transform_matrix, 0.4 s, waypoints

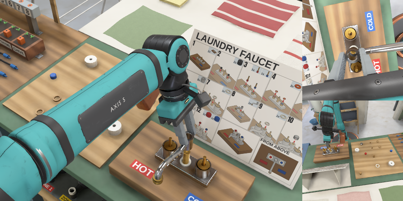R 535 -147 171, -8 -34 -94, -99 10 5, 30. Camera 4 -327 873, 61 32 -72, 47 -88 0
matrix: -0.076 -0.994 -0.080 0.535 -0.936 0.099 -0.337 -0.147 0.343 0.049 -0.938 0.171; gripper: 0.030

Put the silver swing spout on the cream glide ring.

matrix: -0.075 -0.994 -0.083 0.535 -0.936 0.099 -0.339 -0.150 0.345 0.053 -0.937 0.150; gripper: 0.018
